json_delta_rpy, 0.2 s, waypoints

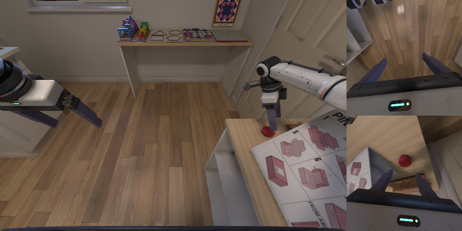R 510 -469 86, -33 -44 -84, 79 -61 0, 81. L 386 300 233, 26 0 -97, 0 100 0, 128. Base. Head 0 49. Camera 148 0 538, 66 0 -75, 0 -100 0

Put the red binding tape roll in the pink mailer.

{"right": {"position": {"x": -2.1, "y": -0.9, "z": -49.7}, "rotation": {"roll": 0.0, "pitch": 0.0, "yaw": 0.1}}, "left": {"position": {"x": -0.2, "y": 0.6, "z": 0.1}}, "base": {"forward": 0.2, "left": 0.0, "turn_left": 0.0}, "head": {"pan": -0.1, "tilt": 0.0}}
